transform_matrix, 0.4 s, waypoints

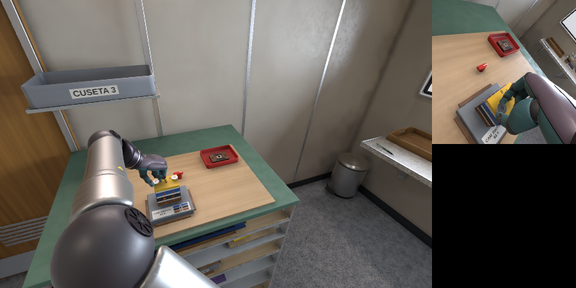R 587 139 131, 0 0 -100, 41 -91 0, 6, tips 14 33 124, 16 62 125, 6 45 63, -10 43 56, -22 42 51. Base. Camera 26 125 626, 79 -29 -55, -34 -94 0
matrix: 0.912 0.410 -0.002 0.587 0.410 -0.912 0.000 0.139 -0.001 -0.001 -1.000 0.131; gripper: 0.006; thumb: 0.014 0.033 0.124; index: 0.016 0.062 0.125; middle: 0.006 0.045 0.063; ring: -0.010 0.043 0.056; little: -0.022 0.042 0.051
base: 0.000 0.000 0.000

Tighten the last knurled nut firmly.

matrix: 0.912 0.409 -0.004 0.587 0.409 -0.912 0.001 0.139 -0.003 -0.003 -1.000 0.131; gripper: 0.009; thumb: 0.014 0.029 0.124; index: 0.016 0.065 0.125; middle: 0.006 0.044 0.064
